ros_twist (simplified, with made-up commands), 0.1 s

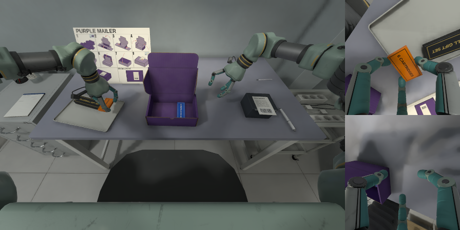R 597 -231 848, 0 42 -91, -50 -79 -36, 74, tips 0 -45 147, 39 23 146, -39 22 147. L 519 318 820, 0 0 -100, 21 98 0, 57, tips 0 38 147, 30 -20 146, -30 -19 146. Base. Head 0 53. Camera 101 0 1290, 60 0 -80, 0 -100 0

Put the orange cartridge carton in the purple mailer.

right_twist: {linear: {x: 0.000, y: 0.000, z: 0.000}, angular: {x: 0.00, y: 0.00, z: 0.00}}
right_gripper: {position: 0.074}
right_thumb: {thumb_x: 0.000, thumb_y: 0.000, thumb_z: 0.000}
right_index: {index_x: 0.000, index_y: 0.000, index_z: 0.000}
right_middle: {middle_x: 0.000, middle_y: 0.000, middle_z: 0.000}
left_twist: {linear: {x: -0.082, y: -0.169, z: 0.098}, angular: {x: -0.01, y: -0.01, z: 0.08}}
left_gripper: {position: 0.042}
left_thumb: {thumb_x: 0.000, thumb_y: 0.000, thumb_z: 0.000}
left_index: {index_x: 0.010, index_y: 0.006, index_z: 0.003}
left_middle: {middle_x: 0.000, middle_y: 0.000, middle_z: 0.000}
cmd_vel: {linear: {x: 0.000, y: 0.000}, angular: {z: 0.00}}
head: {pan: 0.00, tilt: 0.00}
